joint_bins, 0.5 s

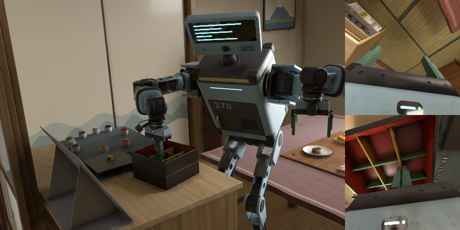R joints 122 18 -91 74 -89 89 62, 597 -89 87, -1 0 -100, -11 -99 1, 3. L joints 140 92 -90 125 -80 105 -132, 355 446 188, 0 0 -100, -25 97 0, 110. Torso joints 332. Base. Camera 1615 773 613, -77 -59 -26, -59 80 -6

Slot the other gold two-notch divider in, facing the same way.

127 128 128 127 127 127 128 41 128 128 128 128 128 128 128 255 128 128 128 128
